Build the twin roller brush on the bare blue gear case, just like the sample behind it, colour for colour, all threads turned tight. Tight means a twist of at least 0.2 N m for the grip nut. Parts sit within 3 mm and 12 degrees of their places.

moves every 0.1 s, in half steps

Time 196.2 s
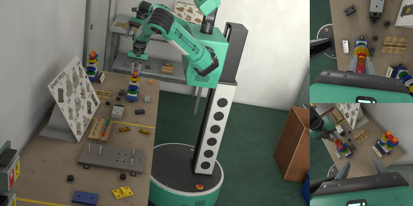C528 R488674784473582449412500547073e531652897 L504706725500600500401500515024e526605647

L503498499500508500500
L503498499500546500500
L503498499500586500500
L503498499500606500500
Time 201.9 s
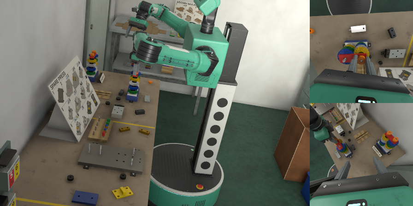C528 R488674784473582449412500547073e531651897 L504707725500600500474500403025e516638634

L501498498500518500500
L502498496500550500500e500504500
L504498497500554500500
L504498497500530500500
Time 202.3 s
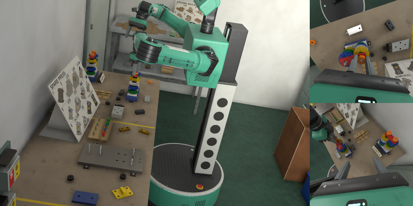C528 R488674784473582449412500547073e531651897 L504707725500600500450500414024e517638634

hold
hold
L504498497500518500500
L504498497500538500500
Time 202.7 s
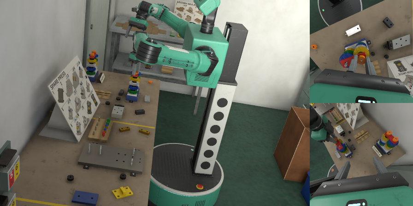C528 R488674784473582449412500547073e531651897 L504707725500600500442500418024e516639634

L504498497500544500500
L504498497500542500500
L504498497500526500500
L504498497500510500500
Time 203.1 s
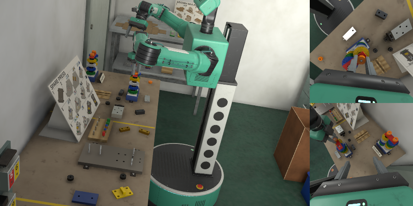C528 R488674784473582449412500547073e531651897 L504707725500600500422500437024e516641634

hold
hold
L504498497500500500512
hold
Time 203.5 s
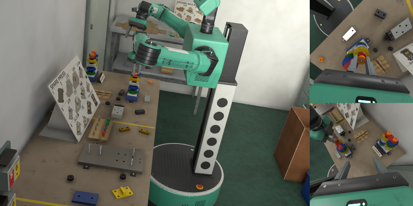C528 R488674784473582449412500547073e531651897 L504707725500600500422500438034e516641633

hold
hold
L501498498500478500500e502492501
L503498499500436500500
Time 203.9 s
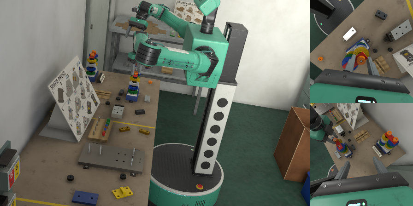C528 R488674784473582449412500547073e531651897 L504707725500600500426500433036e516640633

L502498501500408500500e501486503
L502500501500400500500
L502500501500400500500e501482507
L502498501500398500500
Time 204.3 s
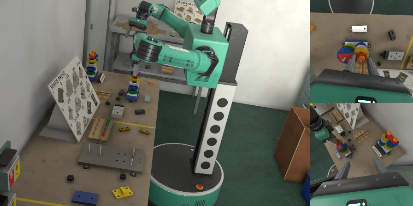C528 R488674784473582449412500547073e531651897 L504707725500600500490500401036e517636635

L500498500502398501500
L501498498502398501500e504488500
L501498498500400500500
L503498499500400500500e502482510
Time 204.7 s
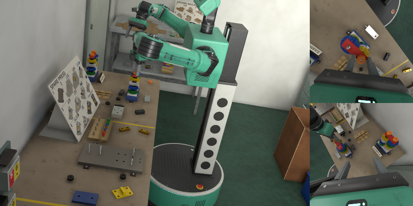C528 R488674784473582449412500547073e531651897 L504707725500600500562500421036e517633635

L503498499500422500500
L503498499500462500500
hold
hold
